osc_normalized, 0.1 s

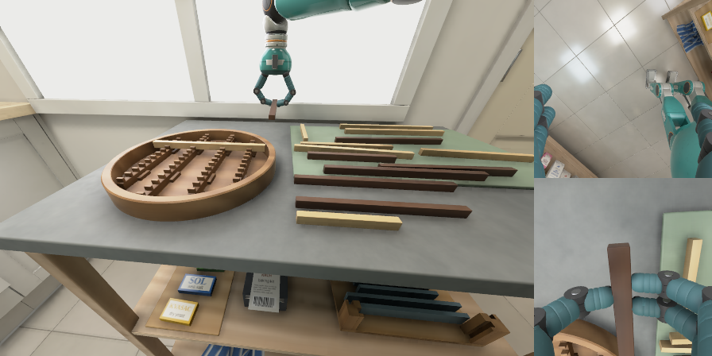R 565 -505 85, 0 0 -100, -77 -63 0, 12, tips 0 -15 129, 12 13 130, -12 14 130. L 321 403 312, 0 -1 -100, 0 -100 1, 126, tips 0 75 145, 12 -74 147, -12 -74 147. Base. Head -46 33. Camera 170 -64 195, 59 -61 -54, -72 -70 0

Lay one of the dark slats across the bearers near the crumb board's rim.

[0.000, 0.000, 0.000, 0.000, 0.000, 0.000, 1.00, 0.000, 0.000, 0.000, 0.000, 0.000, 0.000, 0.000, 0.000, 0.000, 0.000, 0.000, 0.000, 0.000, 0.000, 0.000, -1.00, 0.000, 0.000, 0.000, 0.000, 0.000, 0.000, 0.000, 0.000, 0.000, 0.000, 0.017, -0.008, 0.000, 0.000]
